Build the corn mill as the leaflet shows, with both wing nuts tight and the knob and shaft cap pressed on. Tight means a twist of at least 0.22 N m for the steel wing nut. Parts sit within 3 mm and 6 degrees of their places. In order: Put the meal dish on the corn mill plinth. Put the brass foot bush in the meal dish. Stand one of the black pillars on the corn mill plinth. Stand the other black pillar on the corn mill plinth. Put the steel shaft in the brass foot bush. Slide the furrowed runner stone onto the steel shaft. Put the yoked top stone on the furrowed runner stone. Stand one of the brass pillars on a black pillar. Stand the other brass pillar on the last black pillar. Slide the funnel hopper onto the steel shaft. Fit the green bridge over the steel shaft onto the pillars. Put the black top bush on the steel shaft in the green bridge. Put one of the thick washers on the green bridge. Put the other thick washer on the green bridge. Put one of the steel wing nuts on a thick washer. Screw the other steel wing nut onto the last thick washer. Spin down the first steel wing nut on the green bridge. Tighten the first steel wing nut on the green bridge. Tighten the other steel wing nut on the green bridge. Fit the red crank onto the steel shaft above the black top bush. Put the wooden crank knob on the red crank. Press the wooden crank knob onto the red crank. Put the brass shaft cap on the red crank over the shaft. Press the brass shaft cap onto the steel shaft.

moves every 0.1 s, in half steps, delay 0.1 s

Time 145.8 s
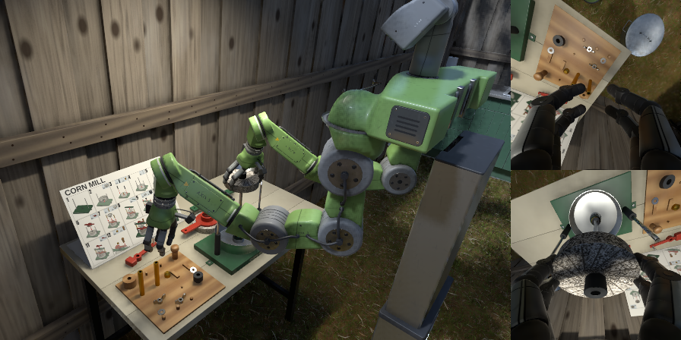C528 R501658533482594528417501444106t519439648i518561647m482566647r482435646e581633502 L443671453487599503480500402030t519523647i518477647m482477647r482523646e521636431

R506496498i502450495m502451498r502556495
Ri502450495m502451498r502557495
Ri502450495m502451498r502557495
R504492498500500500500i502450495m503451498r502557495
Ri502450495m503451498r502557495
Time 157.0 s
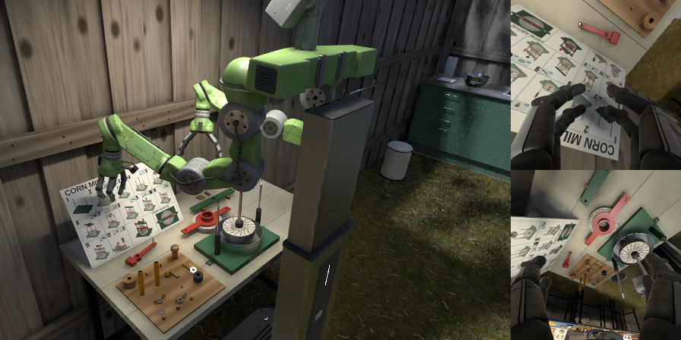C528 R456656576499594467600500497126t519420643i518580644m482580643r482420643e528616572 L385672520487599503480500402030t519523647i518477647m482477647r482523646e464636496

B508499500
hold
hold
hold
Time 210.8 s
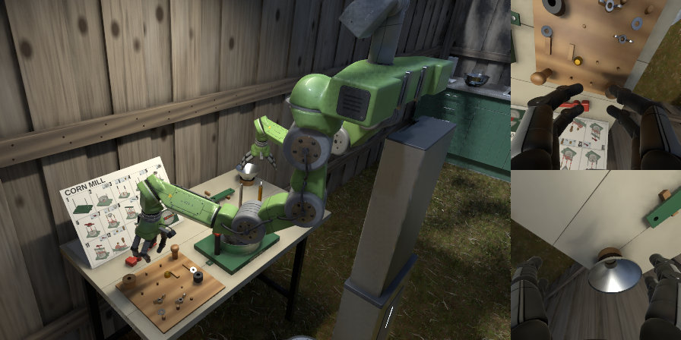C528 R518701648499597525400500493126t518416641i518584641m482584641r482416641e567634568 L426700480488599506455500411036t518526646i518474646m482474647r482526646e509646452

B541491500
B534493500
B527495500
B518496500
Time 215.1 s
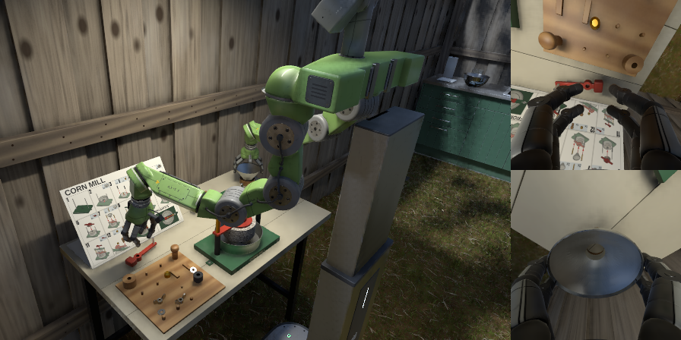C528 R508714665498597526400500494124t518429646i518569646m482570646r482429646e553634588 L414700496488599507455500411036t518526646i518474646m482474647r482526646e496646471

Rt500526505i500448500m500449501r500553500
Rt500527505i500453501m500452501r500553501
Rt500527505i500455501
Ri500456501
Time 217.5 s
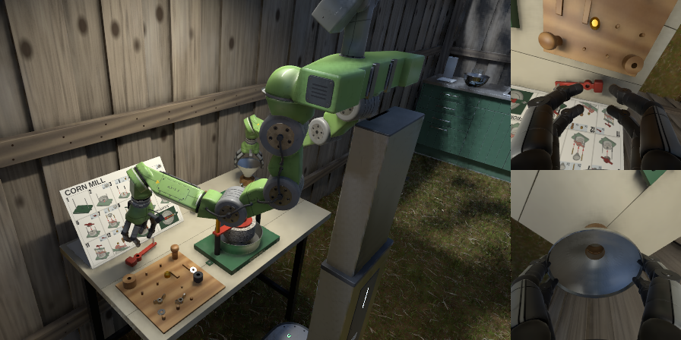C528 R508707665498597526400500494118t519430647i518564647m482566647r482431646e554635586 L414700496488599507455500411036t518526646i518474646m482474647r482526646e496646471

hold
R495480476500492500500
R489462452500482500500
R482448430500472500500
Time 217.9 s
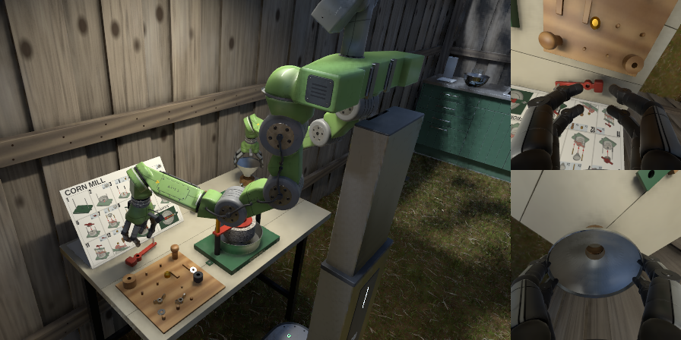C528 R507704662497597526401500490118t519430647i518564647m482566647r482431646e555637585 L414700496488599506455500411036t518526646i518474646m482474647r482526646e496646471

R478440420500466500500
R476438417500466500500t499528505i501457501m501454501r501553501
R476438415500466500500
R476438417498464498500
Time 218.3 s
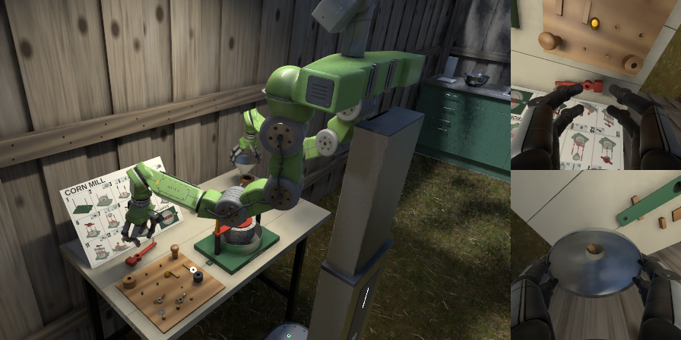C528 R502692645491596525406500466118t519430647i518564647m482566647r482431646e558643574 L414700496488599507455500411036t518526646i518474646m482474647r482526646e496646471

R476436419498464498500
R476436417498464500500
R476436417498466500500
R476436417500466498500
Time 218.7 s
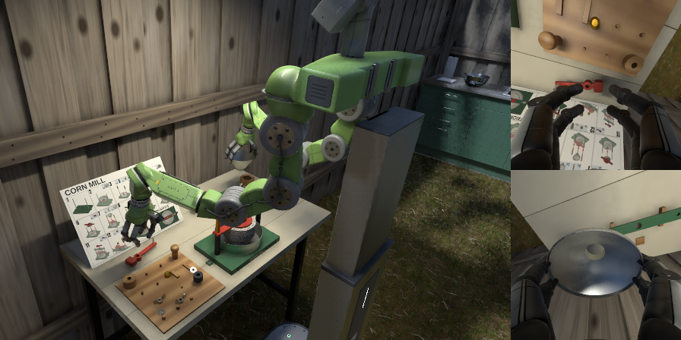C528 R497678628485596522418500443118t518430647i518564647m482566647r482431646e560644566 L414700496488599506455500411036t518526646i518474646m482474647r482526646e495646471

R476436417500464498500
R476436415498464500500
R476436417498464500500
R476436419498464498500
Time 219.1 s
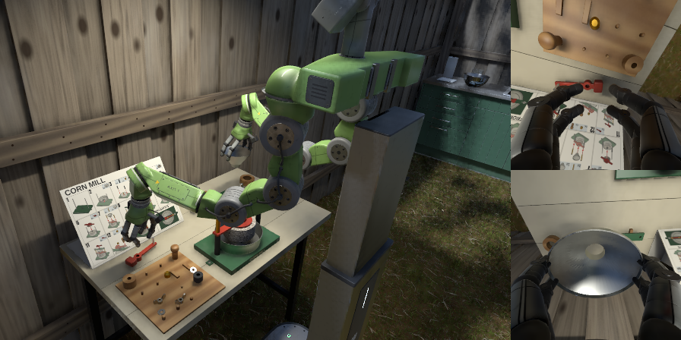C528 R491665610480596518435500424118t518430647i518564647m482566647r482431646e559642560 L414700496488599507455500411036t518526646i518474646m482474647r482526646e495646471

R476436417498464498500
R478436416498464500500i501457501m501454501r501553500
R478436416500464500500i501457501m501454501r501553500
R478438418500466500500i501457501m501454501r501553500
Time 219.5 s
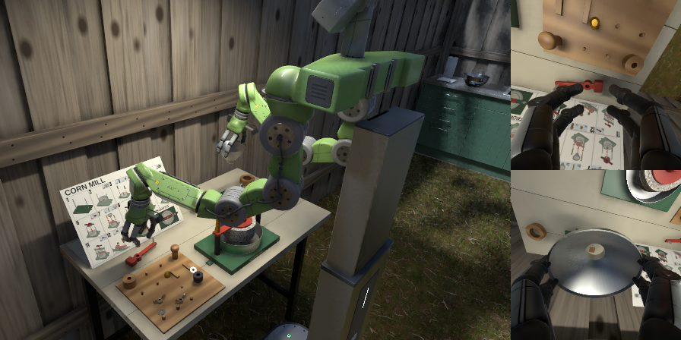C528 R486651592476596512457501410118t518430647i518564647m482566647r482431646e558635555 L414700496488599507455500411036t518526646i518474646m482474647r482526646e495646471

R478440422498468500500i501457501m501453501r501553500
R485452440498474500500i501457501m501453501r501553500
R491468460500482500500i501457501m501453501r501553500
R498484480i501457501m501454501r501553500
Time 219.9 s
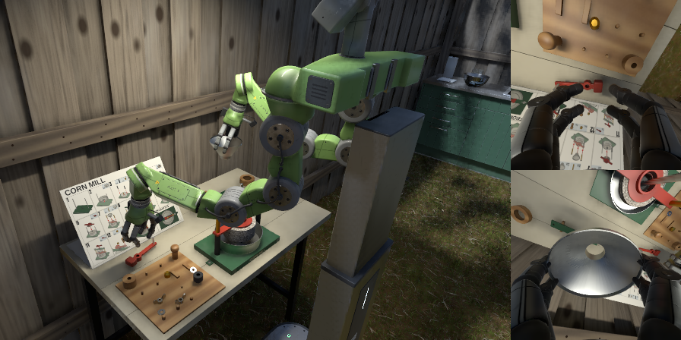C528 R481640578474596507477501403118t518430647i518564647m482566647r482431646e556626550 L414700496488599507455501411036t518526646i518474646m482474647r482526646e495646471

R502494494498498500500i501457501m501454501r501553500
Ri501457501m501454501r501553500
Ri501457501m501453501r501553500
Ri501457501m501454501r501553500
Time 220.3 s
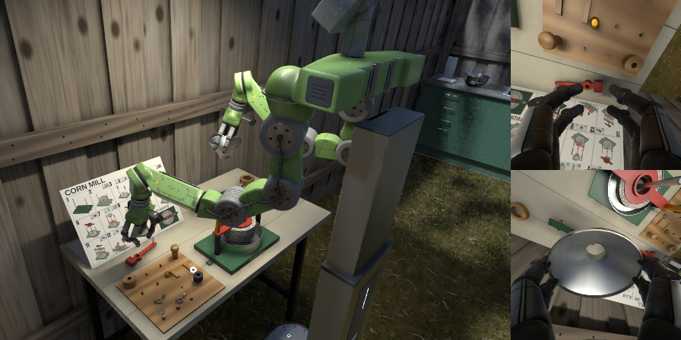C528 R481639576475597506479501402118t518430647i518564647m482566647r482431646e555624550 L414700496488599507455500411036t518526646i518474646m482474647r482526646e495646471

Ri501457501m501454501r501553500
Ri501457501m501454501r501554500
R504498502i501457501m501454501r501554500
Ri501457501m501454501r501554500e516478494
Ri501457501m501454501r501554500e516478494
Ri502457501m501454501r501554500e516478494
Ri502457501m502454501r501554500
Ri502457501m502454501r502554500 B496500500
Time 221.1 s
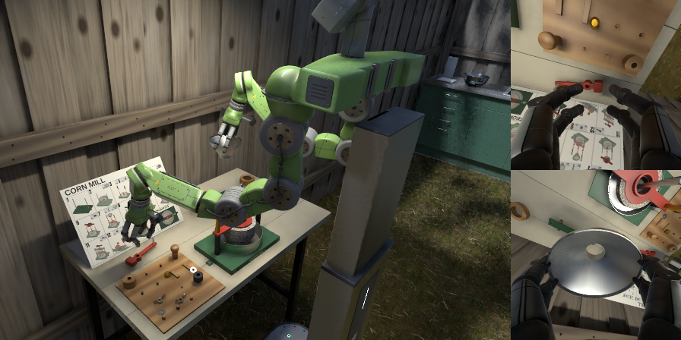C528 R481639576474597506479501402118t518430647i518564647m482566647r482431646e556624550 L414700496488599507455500411036t518526646i518474646m482474647r482526646e495646471

Ri502457501m502454501r502554500 B484500501
Ri502457501m502454501r502554500 B468499501
Ri502457501m502454501r502554500 B455499502
Ri502457501m502454501r502554500 B451499502
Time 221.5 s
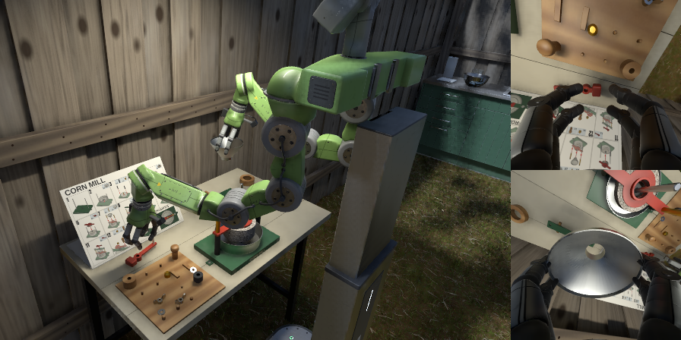C528 R484641573475597505479500402118t518430647i518564647m482566647r482431646e561624545 L417701493489599506455500411036t518526646i518474646m482474647r482526646e501646466

Ri502457501m502454501r502554500 B454500502
Ri502457501m502454501r502554500 B465500501
Ri502457501m502454501r502554500 B482500501
Ri502457501m502454501r502554500
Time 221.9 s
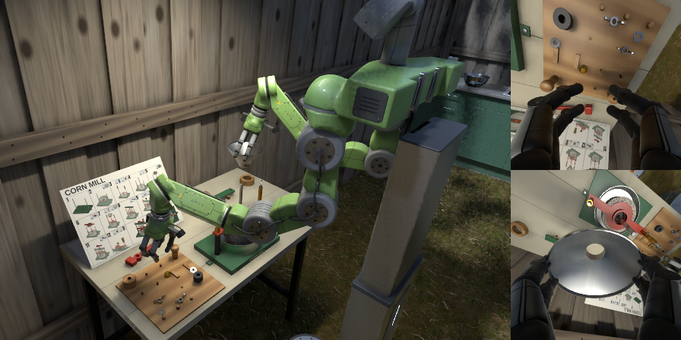C528 R502638556474596506480501402118t518430647i518564647m482566647r482431646e575624533 L435699476487599507456501410036t518526646i518474646m482474647r482526646e515646453

Ri502457501m502454501r502554500
Ri502457501m502454501r502554500
Ri502458501m502454501r502554500
Ri502458501m502454501r502554500
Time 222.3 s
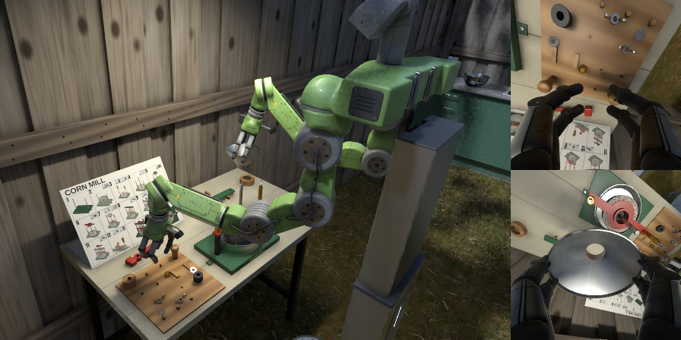C528 R498640560475597505480500402118t518430647i518564647m482566647r482431646e575624532 L432701479489599506456500410036t518526646i518474646m482474647r482526646e515646453

Ri502458501m502454501r502554500
Ri502457501m502454501r502554500
Ri502457501m502454501r502554500
Ri502458501m502454501r502554500
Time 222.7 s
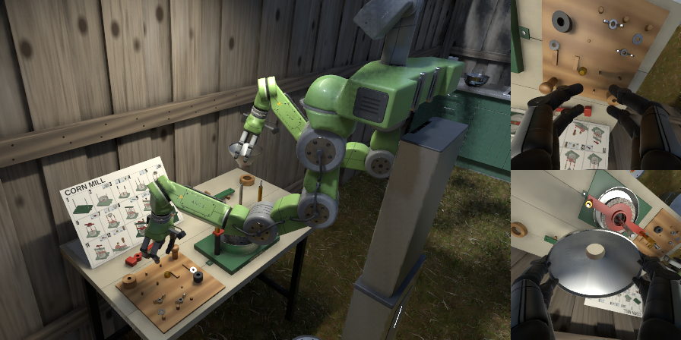C528 R501639557474596506480501402118t518430647i518564647m482566647r482431646e575624532 L435699476488599507456501410036t518526646i518474646m482474647r482526646e516646453

R498502504i502458501m502454501r502554500
R504500480i502458501m502454501r502554500
R507496452i502458501m502454501r502554500e512494480 Le500502500
R504496426t499528504i502458501m502454501r502554500e513494470
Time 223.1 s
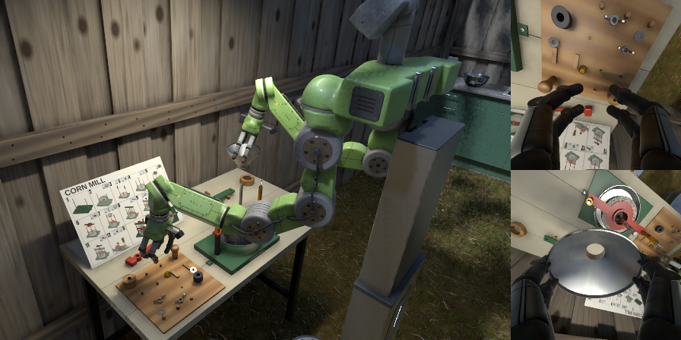C528 R500640557475597505480500402118t518430647i518564647m482566647r482431646e575624532 L433700478488599506456500410036t518526646i518474646m482474647r482526646e516646453

R502502408i502458501m502454501r502554500e509500466
R498516418i502458501m502454501r502554500e507512470
R497534440i502457501m502453501r502554500e510520480
R499550468i502457501m502453501r502554500e512528488 Le498502502
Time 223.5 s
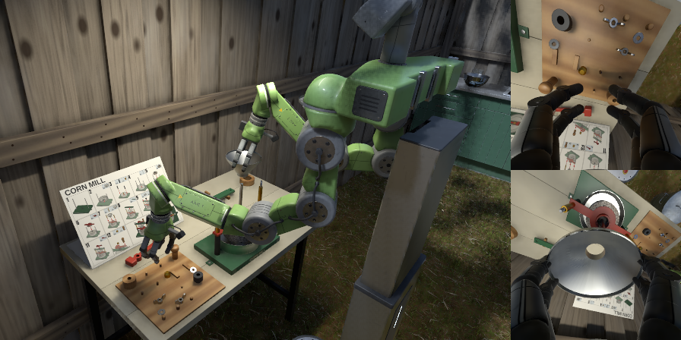C528 R500641540474596507480501402118t518430647i518565647m482567647r482431647e578624525 L434700477488599507456501410036t518526646i518474646m482474647r482526646e516647453

R502554488i502457501m502453501r502554500e518528494
R506558498i502457501m502453501r502554500
R506560500i502457501m502453501r502554500
R504560500i502457501m502453501r502554500
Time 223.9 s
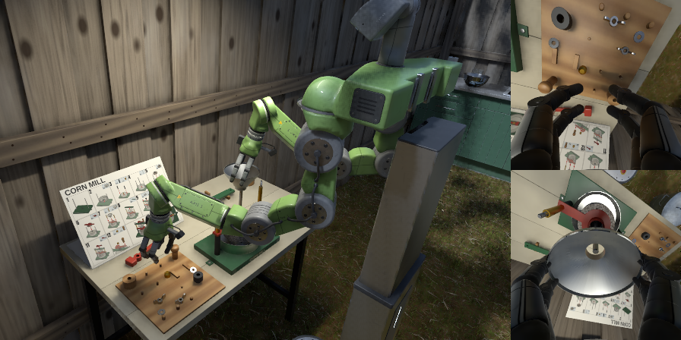C528 R499653536475597506480501402118t518430647i518565647m482567647r482431647e582631523 L434700477488599506456500410036t518526646i518474646m482474647r482526646e516647453

R502560500i502457501m502453501r502554500
R502560500i502457501m502453501r502554500
R504558500i502457501m502453501r502554500
R504552500i502457501m502453501r502554500
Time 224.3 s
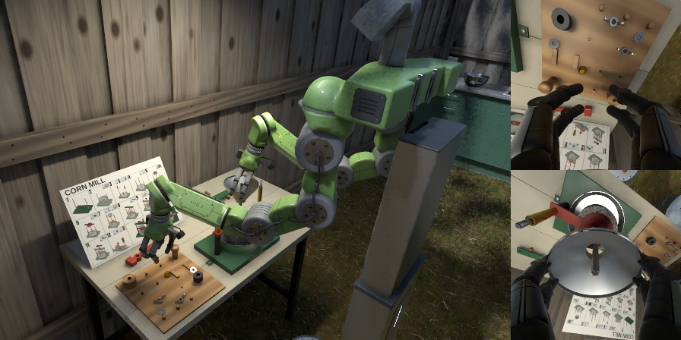C528 R499666535475597506480501402118t518430647i518565647m482567647r482431647e584639522 L434700477488599507456501410036t518526646i518474646m482474647r482526646e515647453

R504542500i502457501m502453501r502554500
R504524500i502457501m502453501r502554500
R504508500i502457501m502453501r502554500
Ri502458501m502453501r502554500
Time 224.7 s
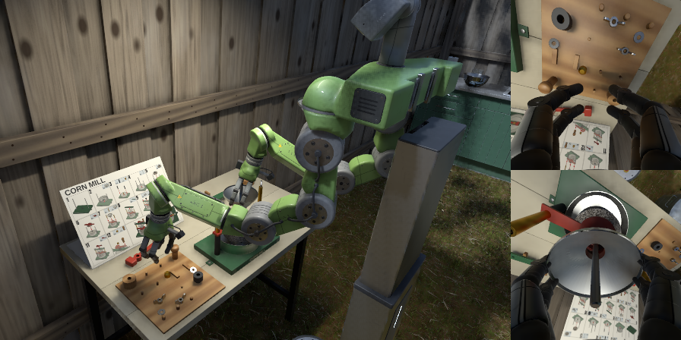C528 R499676535475597506480501402118t518430647i518565647m482567647r482431647e587643522 L434700477488599506456500410036t518526646i518474646m482474647r482526646e516647453

Ri502458501m502453501r502554500
Ri502458501m502453501r502554500
Ri502458501m502453501r502554500
Ri502458501m502453501r502554500
Ri502458501m502453501r502554500
Ri502458501m502453501r502554500
R508502498i502458501m502454501r502554500
R514508494i502458501m502454501r502554500
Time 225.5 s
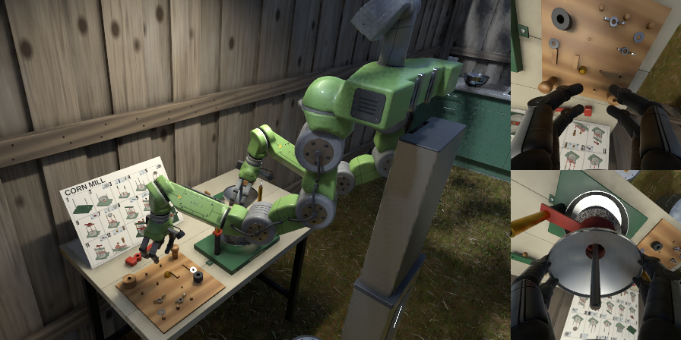C528 R499676535474596506480501402118t518430647i518565647m482567647r482431647e587644522 L434700477488599506456501410036t518526646i518474646m482474647r482526646e515647453

R512514496i502458501m502454501r502554500
R504516498i502458501m502453501r502554500
R498514502i502458501m502453501r502554500
R498514502i502458501m502454501r502554500
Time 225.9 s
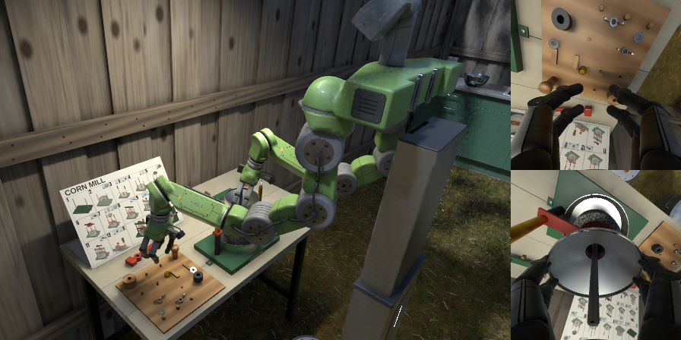C528 R501679535474596506480501402118t518431647i518565647m482567647r482431647e589645521 L434700477488599506456501410036t518526646i518474646m482474647r482526646e516647453

R500512500i502458501m502454501r502554500
R502506500i502458501m502454501r502554500
R504502500i502458501m502454501r502554500
Ri502458501m502454501r502554500
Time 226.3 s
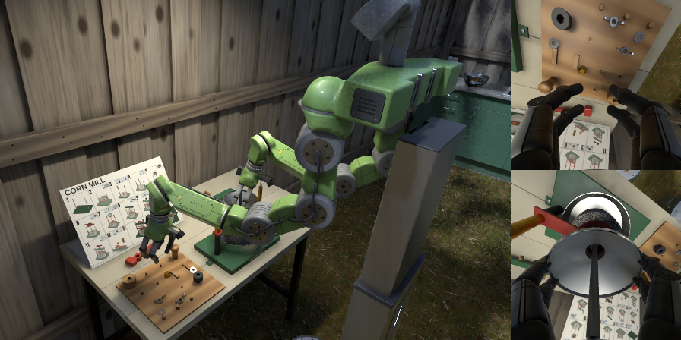C528 R500681535474597506480501402118t518431647i518565647m482567647r482431647e589646521 L434700477488599506456501410036t518526646i518474646m482474647r482526646e515647453

Ri502458501m502454501r502554500
Ri502458501m502454501r502554500
Ri502458501m502454501r502554500
R502502500i502458501m502454501r502554500
R504508500i502458501m502454501r502554500
R504510500i502458501m502454501r502554500
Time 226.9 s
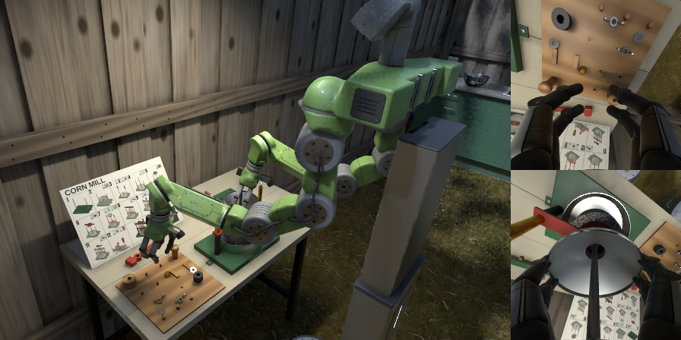C528 R500682535474597506480501402118t518431647i518565647m482567647r482431647e589646521 L434700477488599506456501410036t518526646i518474646m482474647r482526646e515647453

R504510500i502458501m502454501r502554500
R502506500i502458501m502454501r502554500
Ri502458501m502454501r502554500
Ri502458501m502454501r502554500
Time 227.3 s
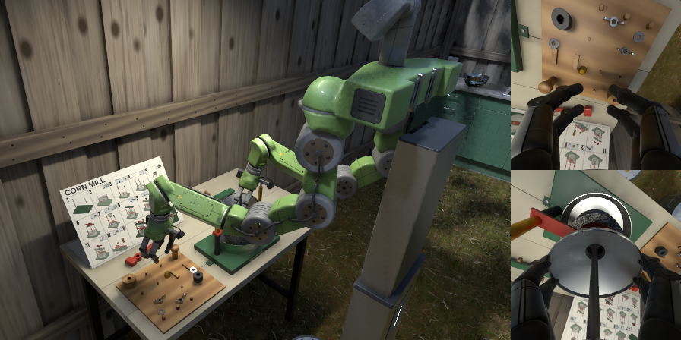C528 R500684535474596506480500402118t518431647i518565647m482567647r482431647e589647521 L434700477488599506456501410036t518526646i518474646m482474647r482526646e515647453

Ri502458501m502454501r502554500
R504500500t498525505i502462502m502458502r502549501
Rt499511503i501483503m501481503r501522504
Rt501500500i500500501m500500501r500500501
Rt501499500i500500501m500501500r500499500
Rt500499500i500500501m500501501r500499500
Rt500499501i500500501m500501501r500499501
Rt500497501i500501501m500502501r500497501
Rt500492497i500510497m500510497r500491497
Rt500489493i500515494m500511495r500490494
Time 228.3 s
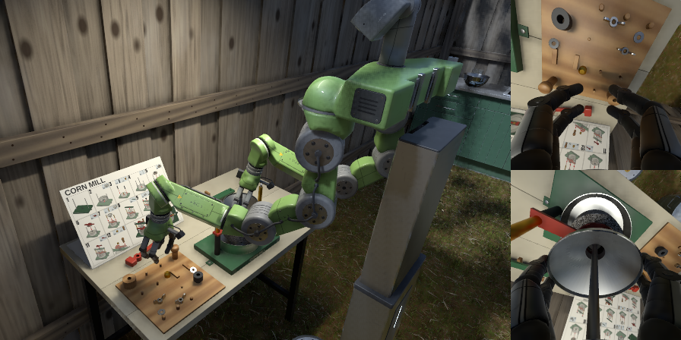C528 R500684535474597506480501402126t518426646i518570647m482571647r482426646e589647521 L434700477488599506456501410036t518526646i518474646m482474647r482526646e515647453

Rt500490493i500513494r500493495
Rt500497498i500506497r500497498
Rt500501501i500500499
Rt500503502
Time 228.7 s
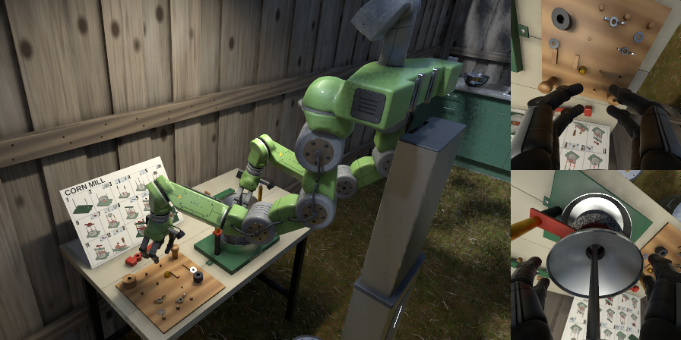C528 R500684535474597506480501402126t518415640i518583642m482581642r482418642e589647521 L434700477488599506456501410036t518526646i518474646m482474647r482526646e515647453

Ri500499500
hold
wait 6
R502480500
R502454500
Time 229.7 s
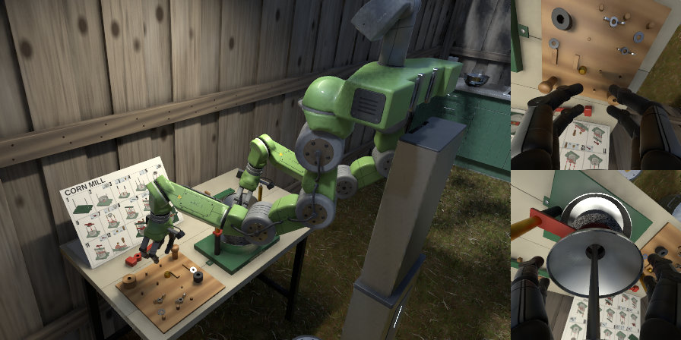C528 R500684535474597506480501402126t518418642i518582642m482582642r482418642e589647521 L434700477488599506456501410036t518526646i518474646m482474647r482526646e515647453

R502434500
R504426500
R504422502
R502422506500498500500
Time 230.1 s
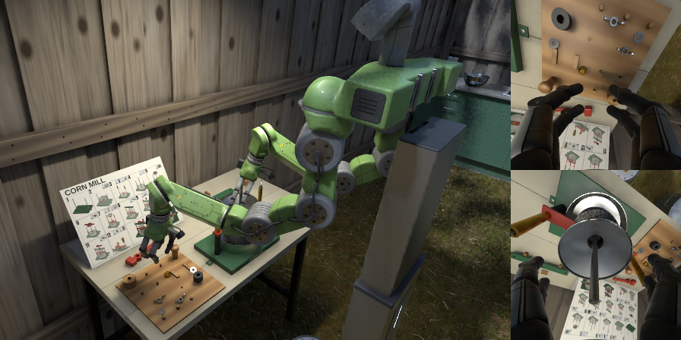C528 R500672535474596506480501402126t518418642i518582642m482582642r482418642e587643522 L434700477488599506456501410036t518526646i518474646m482474647r482526646e515647453

R503426528498490498500
R505434558498480494500
R508450584500472492500
R510468598500468492500
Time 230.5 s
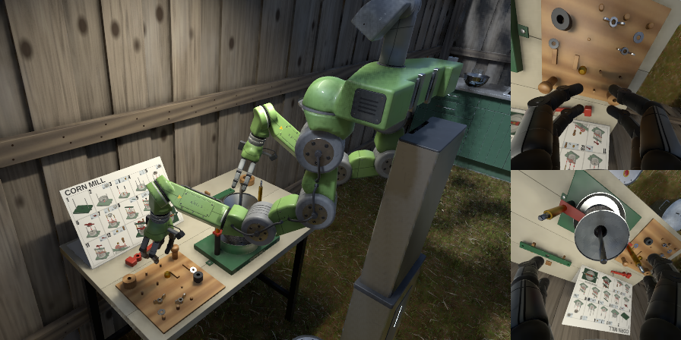C528 R500656541475597503488500401126t518418642i518582642m482582642r482418642e582633525 L434700477488599507456501410036t518526646i518474646m482474647r482526646e515647453

R512482606500468492500
R510494606502468492500
R510510604504466492500
R510526600504464492500
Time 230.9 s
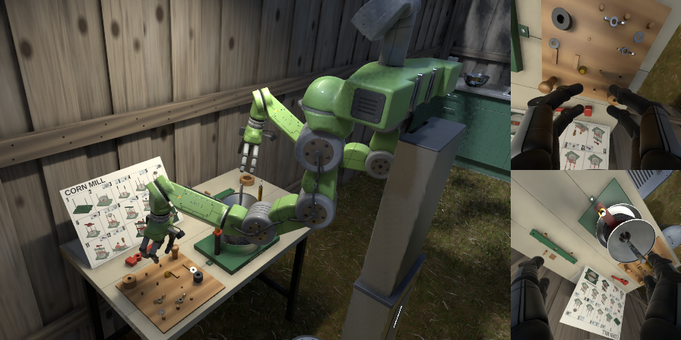C528 R502652563482598497512499401126t518418642i518582642m482582642r482418642e577624535 L434700477488599506456501410036t518526646i518474646m482474647r482526646e516647453

R510550586504462492500
R508572568506460492500
R505590550508462492500
R503600534508466494500
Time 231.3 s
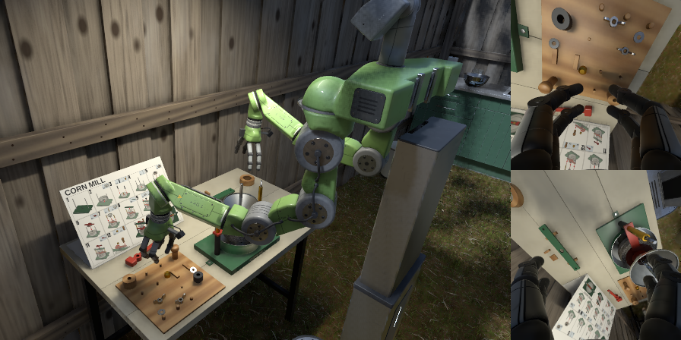C528 R504662582490599495539499408126t518418642i518582642m482582642r482418642e572622544 L434700477488599506456500410036t518526646i518474646m482474647r482526646e516647453

R505604524506468496500e494528508
R504604520506468496500e494528506 Le498494502
R502604518508468496500
R502604518508470496500
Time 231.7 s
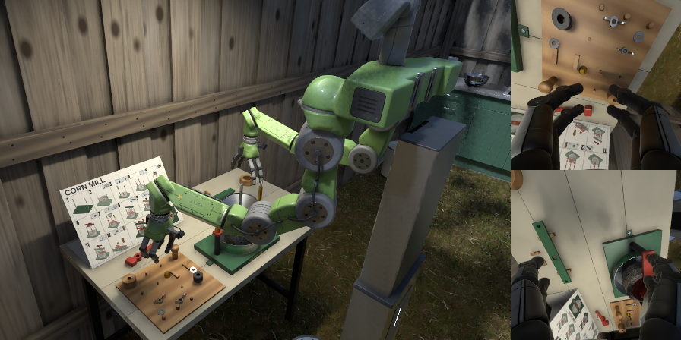C528 R504684588496600496561499421126t518418642i518582642m482582642r482418642e570627547 L434700477488599506456500410036t518526646i518474646m482474647r482526646e516646453

R502584514506474496500
R502560510504482498500
R500534504504490500500
hold
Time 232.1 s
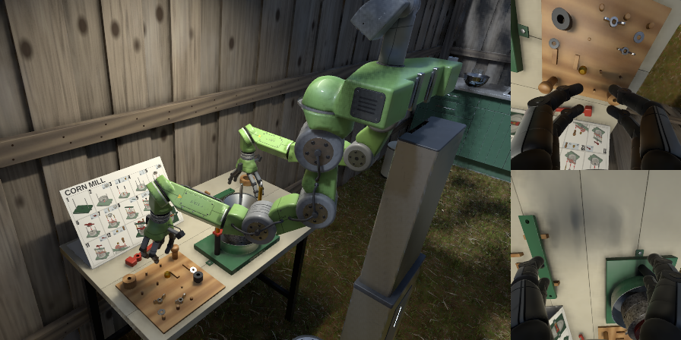C528 R505702592501600498575498434126t518418642i518582642m482582642r482418642e568631549 L434700477488599506456500410036t518526646i518474646m482474647r482526646e516646453

hold
R504498498500500502500
hold
R502500500
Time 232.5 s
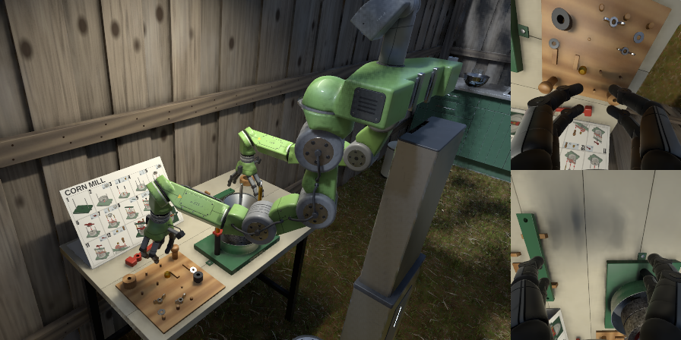C528 R505704592500600499576499435126t518418642i518582642m482582642r482418642e568632549 L434700477488599507456500410036t518526646i518474646m482474647r482526646e516646453

B503501500
B512504500
B523507499
B533510499
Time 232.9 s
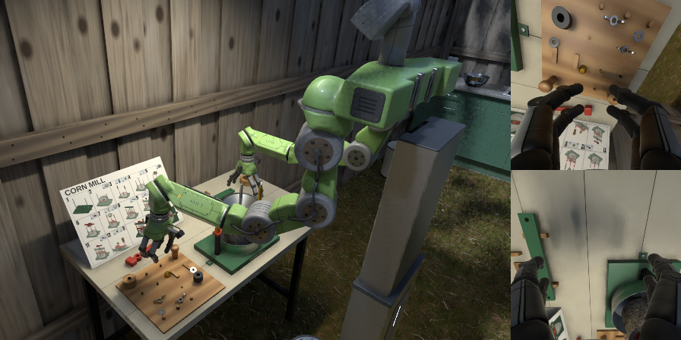C528 R503703593500600500576500435126t518418642i518582642m482582642r482418642e566632549 L433700478488599507456500410036t518526646i518474646m482474647r482526646e514646454

B541512499
B546514499
B547514498
B546514498
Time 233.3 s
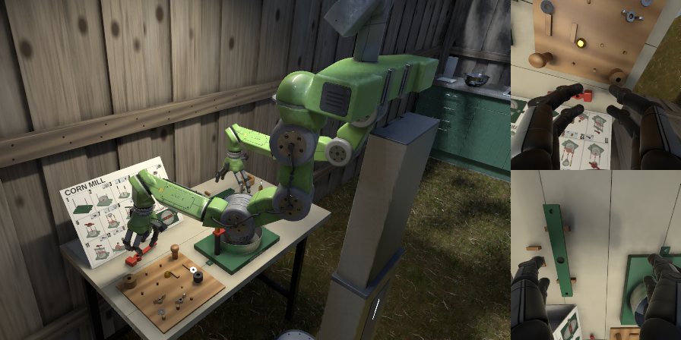C528 R487704601500600499576500435126t518418642i518582642m482582642r482418642e550632557 L416700486488599506455500411036t518526646i518474646m482474647r482526646e498646461

B542513499
B534511499
B525508499
B515504499
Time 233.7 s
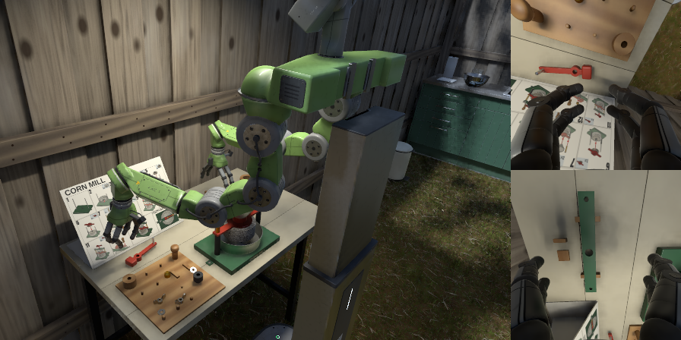C528 R470704609500600499575499434126t518418642i518582642m482582642r482418642e534633564 L399700495488599506455500411036t518526646i518474646m482474647r482526646e481646469

hold
hold
hold
hold
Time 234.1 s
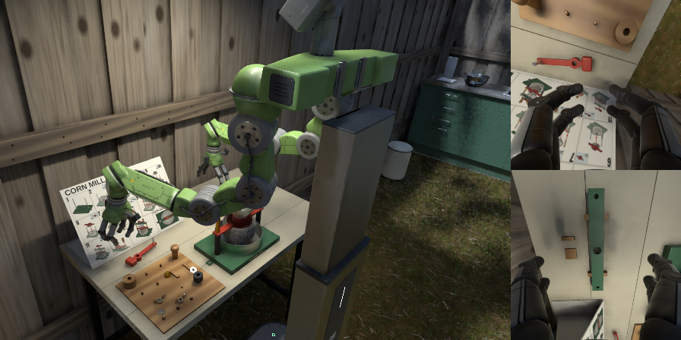C528 R467704611500600499575500434126t518418642i518582642m482582642r482418642e531633566 L396700496488599507455500411036t518526646i518474646m482474647r482526646e478646471

hold
L496502502
hold
hold
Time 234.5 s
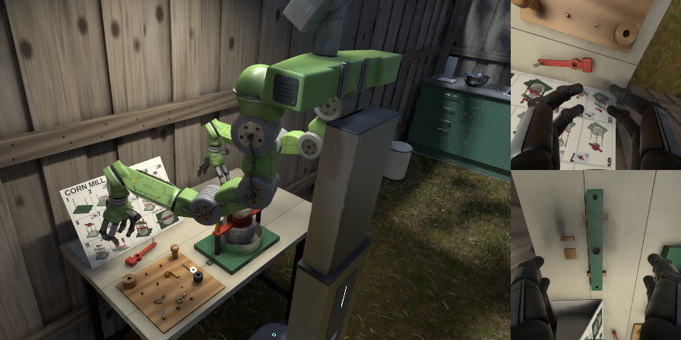C528 R467704611500600499575500434126t518418642i518582642m482582642r482418642e530632567 L396700496488599507455500411036t518526646i518474646m482474647r482526646e477646471

hold
R506516498t500502501m500498501r500503502
R504536498t500507504i500495503m500492504r500509504
R504554500t500512505i500490505m500488505r500514504
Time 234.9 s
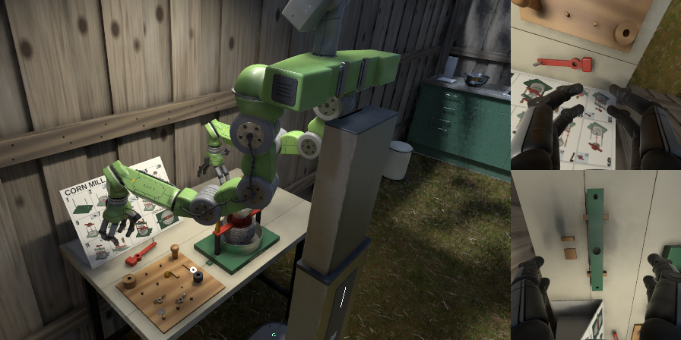C528 R468705611500600499575500434126t518418642i518582642m482582642r482418643e530633566 L396700496488599507455500411036t518526646i518474646m482474647r482526646e477646471

R504558500i500490505m500488504r500513503
R504546500t500508501i500490503m500491502r500510501
R504528498502502502500t500504500i500490501m500489500r500511500
R504514498t500503500i500488500m500488500r500512500
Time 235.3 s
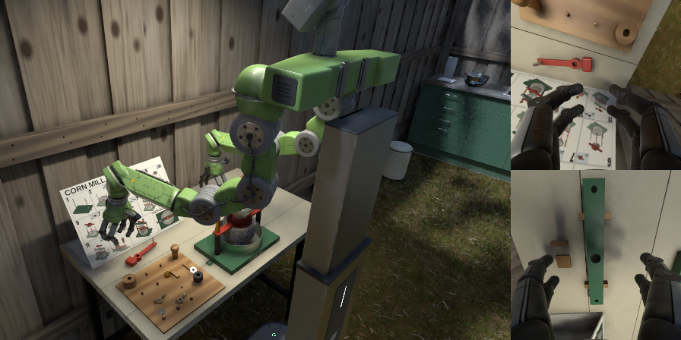C528 R468717611501600499575499434126t518430647i518572646m482569647r482433647e529636567 L396700496488599507455500411036t518526646i518474646m482474647r482526646e477646471

Rt500505500i500489500m500489500r500512500
Rt500510500i500489500m500489500r500512500
Rt500510500i500488500m500488500r500512500
Rt500509500i500488500m500489500r500512500
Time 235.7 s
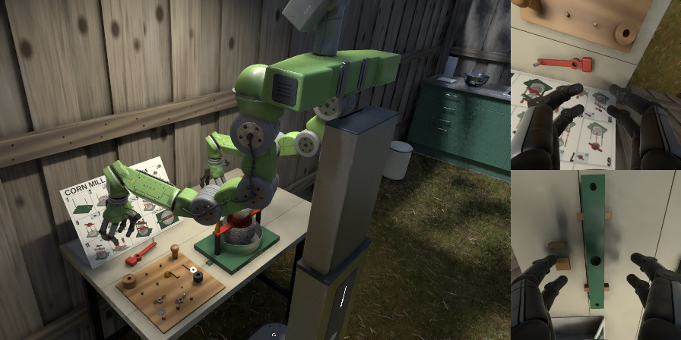C528 R468718610500600500575500434105t518437647i518558647m482556647r482447647e529637567 L396700496488599507455500411036t518526646i518474646m482474647r482526646e477646471

Rt500508500i500489500m500488500r500511500
Rt500508500i500488500m500490500r500505500
Rt500509500i500495500m500495500r500504500
Rt500510500i500495500m500496500
